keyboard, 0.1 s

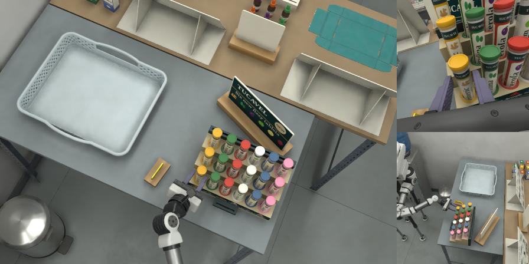R 107 1499 429, 48 39 79, 86 0 -52, 35. Base. Camera 2494, 7 93 37, 100 -7 0

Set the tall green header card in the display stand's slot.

> a4 r16 s6
